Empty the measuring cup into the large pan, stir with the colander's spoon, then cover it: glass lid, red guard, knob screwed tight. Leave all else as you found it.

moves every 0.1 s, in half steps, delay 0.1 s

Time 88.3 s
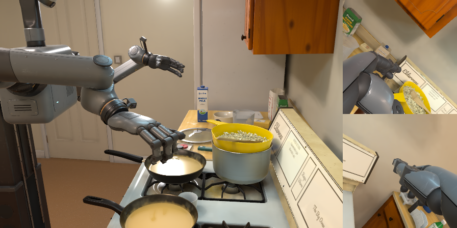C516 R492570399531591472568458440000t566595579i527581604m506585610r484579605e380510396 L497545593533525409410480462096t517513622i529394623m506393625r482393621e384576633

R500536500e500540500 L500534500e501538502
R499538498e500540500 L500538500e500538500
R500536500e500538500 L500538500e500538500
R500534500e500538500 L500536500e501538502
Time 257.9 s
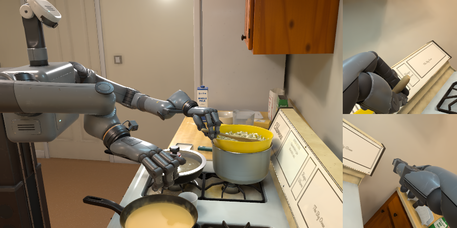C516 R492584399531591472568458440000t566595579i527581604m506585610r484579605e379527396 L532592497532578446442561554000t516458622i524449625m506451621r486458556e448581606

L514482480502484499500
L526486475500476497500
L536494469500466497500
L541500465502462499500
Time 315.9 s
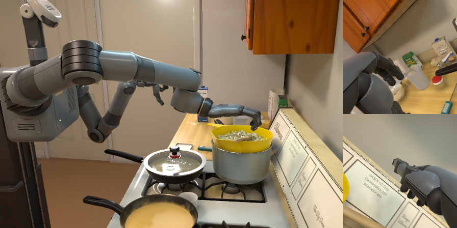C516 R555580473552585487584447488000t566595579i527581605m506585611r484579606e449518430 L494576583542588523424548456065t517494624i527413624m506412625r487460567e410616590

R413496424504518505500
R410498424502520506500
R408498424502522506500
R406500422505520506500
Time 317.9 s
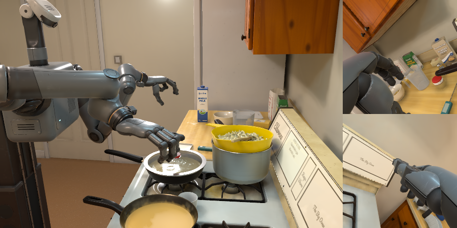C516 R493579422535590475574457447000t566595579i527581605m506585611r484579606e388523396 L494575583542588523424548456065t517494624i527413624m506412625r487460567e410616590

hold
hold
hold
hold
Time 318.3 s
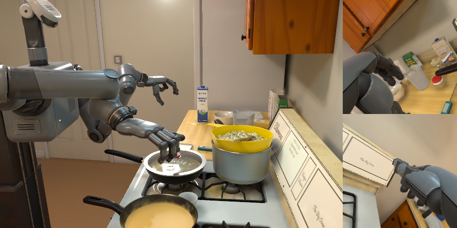C516 R493579422535590475574457447000t566595579i527581605m506585611r484579606e388523396 L494575583542588523424548456065t517494624i527413624m506412625r487460567e410616590

hold
hold
hold
hold
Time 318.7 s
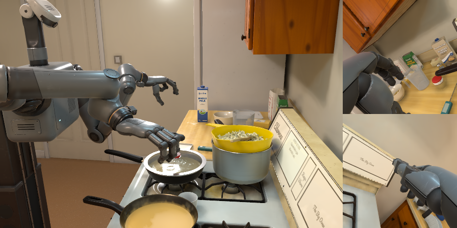C516 R493579422535590475574457447000t566595579i527581605m506585611r484579606e388523396 L494575583542588523424548456065t517494624i527413624m506412625r487460567e410616590

hold
hold
hold
hold
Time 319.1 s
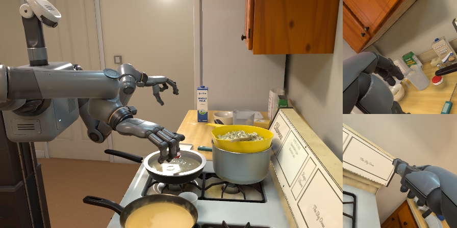C516 R493579422535590475574457447000t566595579i527581605m506585611r484579606e388523396 L494575583542588523424548456065t517494624i527413624m506412625r487460567e410616590

hold
hold
hold
hold
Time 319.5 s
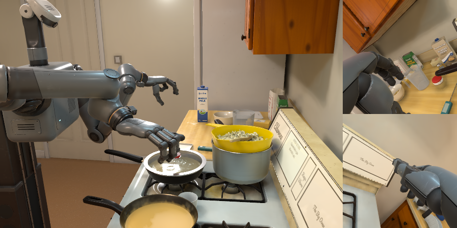C516 R493579422535590475574457447000t566595579i527581605m506585611r484579606e388523396 L494575583542588523424548456065t517494624i527413624m506412625r487460567e410616590

hold
hold
hold
hold
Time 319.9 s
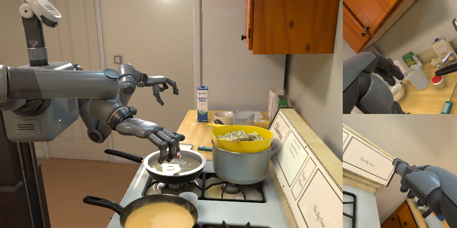C516 R493579422535590475574457447000t566595579i527581605m506585611r484579606e388523396 L494575583542588523424548456065t517494624i527413624m506412625r487460567e410616590

hold
hold
hold
hold
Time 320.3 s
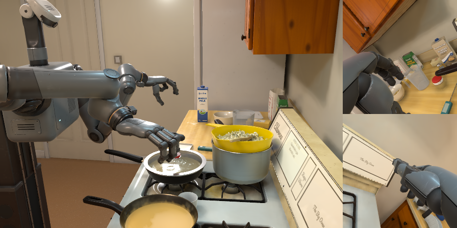C516 R493579422535590475574457447000t566595579i527581605m506585611r484579606e388523396 L494575583542588523424548456065t517494624i527413624m506412625r487460567e410616590

hold
hold
hold
hold
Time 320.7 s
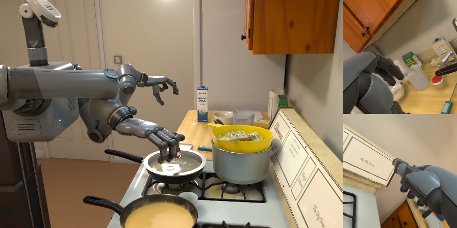C516 R493579422535590475574457447000t566595579i527581605m506585611r484579606e388523396 L494575583542588523424548456065t517494624i527413624m506412625r487460567e410616590

hold
hold
hold
hold
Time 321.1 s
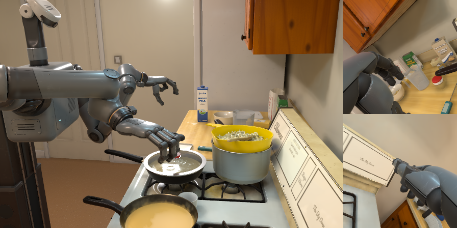C516 R493579422535590475574457447000t566595579i527581605m506585611r484579606e388523396 L494575583542588523424548456065t517494624i527413624m506412625r487460567e410616590

hold
hold
hold
hold
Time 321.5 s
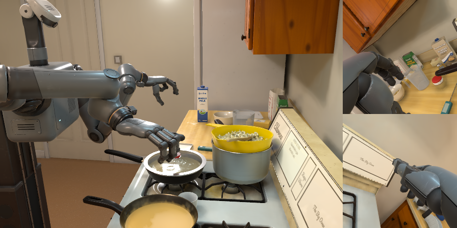C516 R493579422535590475574457447000t566595579i527581605m506585611r484579606e388523396 L494575583542588523424548456065t517494624i527413624m506412625r487460567e410616590

hold
hold
hold
hold
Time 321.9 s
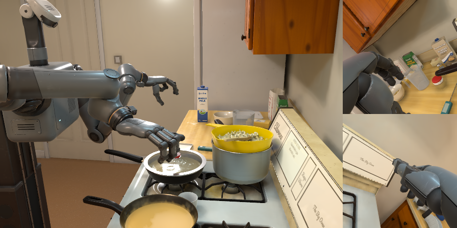C516 R493579422535590475574457447000t566595579i527581605m506585611r484579606e388523396 L494575583542588523424548456065t517494624i527413624m506412625r487460567e410616590

hold
hold
hold
hold
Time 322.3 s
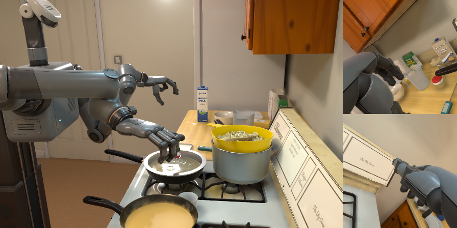C516 R493579422535590475574457447000t566595579i527581605m506585611r484579606e388523396 L494575583542588523424548456065t517494624i527413624m506412625r487460567e410616590

hold
hold
hold
hold
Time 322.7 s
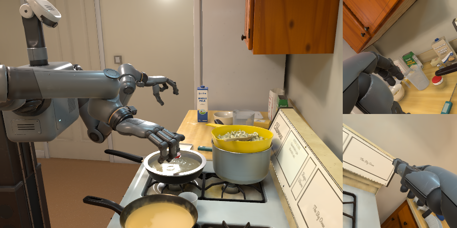C516 R493579422535590475574457447000t566595579i527581605m506585611r484579606e388523396 L494575583542588523424548456065t517494624i527413624m506412625r487460567e410616590

hold
hold
hold
hold
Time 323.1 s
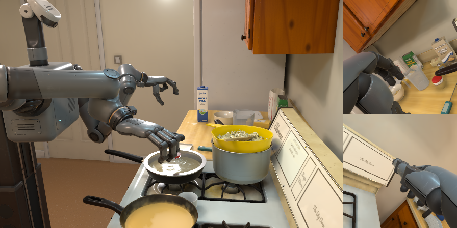C516 R493579422535590475574457447000t566595579i527581605m506585611r484579606e388523396 L494575583542588523424548456065t517494624i527413624m506412625r487460567e410616590

hold
hold
hold
hold
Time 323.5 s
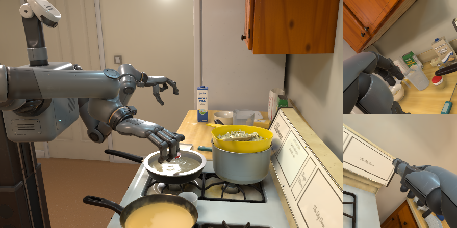C516 R493579422535590475574457447000t566595579i527581605m506585611r484579606e388523396 L494575583542588523424548456065t517494624i527413624m506412625r487460567e410616590

hold
hold
hold
hold
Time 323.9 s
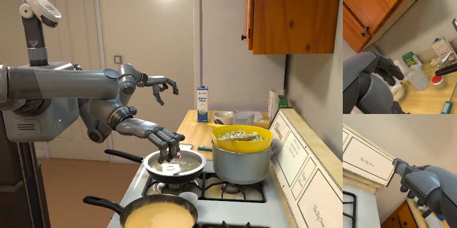C516 R493579422535590475574457447000t566595579i527581605m506585611r484579606e388523396 L494575583542588523424548456065t517494624i527413624m506412625r487460567e410616590

hold
hold
hold
hold
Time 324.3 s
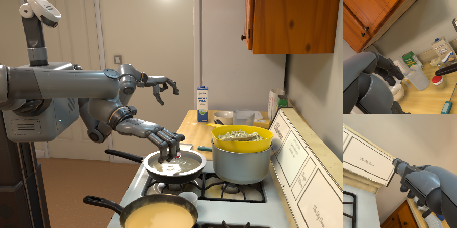C516 R493579422535590475574457447000t566595579i527581605m506585611r484579606e388523396 L494575583542588523424548456065t517494624i527413624m506412625r487460567e410616590

hold
hold
hold
hold
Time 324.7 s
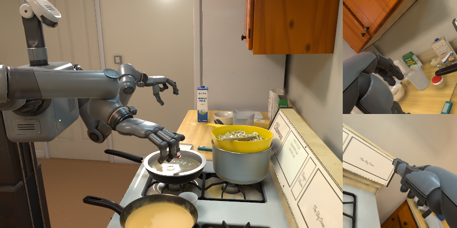C516 R493579422535590475574457447000t566595579i527581605m506585611r484579606e388523396 L494575583542588523424548456065t517494624i527413624m506412625r487460567e410616590

hold
hold
hold
hold
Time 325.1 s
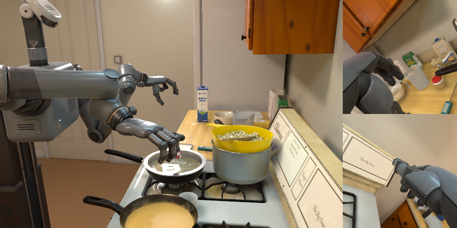C516 R493579422535590475574457447000t566595579i527581605m506585611r484579606e388523396 L494575583542588523424548456065t517494624i527413624m506412625r487460567e410616590

hold
hold
hold
hold
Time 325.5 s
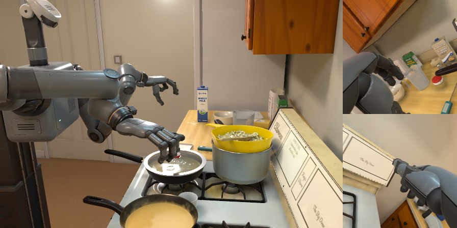C516 R493579422535590475574457447000t566595579i527581605m506585611r484579606e388523396 L494575583542588523424548456065t517494624i527413624m506412625r487460567e410616590

hold
hold
hold
hold
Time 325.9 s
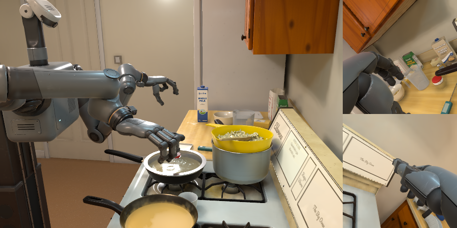C516 R493579422535590475574457447000t566595579i527581605m506585611r484579606e388523396 L494575583542588523424548456065t517494624i527413624m506412625r487460567e410616590

hold
hold
hold
hold
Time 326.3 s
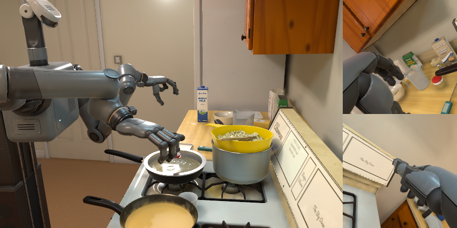C516 R493579422535590475574457447000t566595579i527581605m506585611r484579606e388523396 L494575583542588523424548456065t517494624i527413624m506412625r487460567e410616590

hold
hold
hold
hold
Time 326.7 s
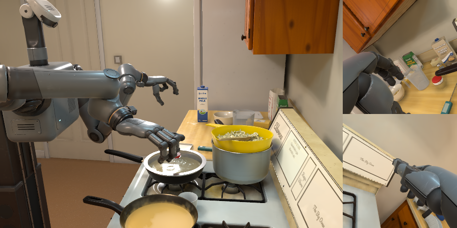C516 R493579422535590475574457447000t566595579i527581605m506585611r484579606e388523396 L494575583542588523424548456065t517494624i527413624m506412625r487460567e410616590

hold
hold
hold
hold
